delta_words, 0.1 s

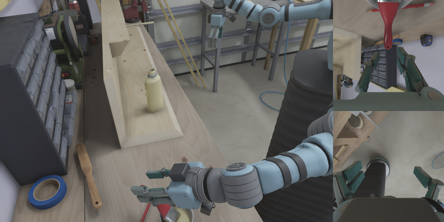R 225 509 1183, 0 100 0, 44 0 90, 120. L -73 485 339, -79 49 38, -43 1 -90, 46. Camera 1635, -4 62 78, 100 6 0

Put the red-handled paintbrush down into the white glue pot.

R right 0 L left 10 up 31 away 5 tipaway 0 open 11
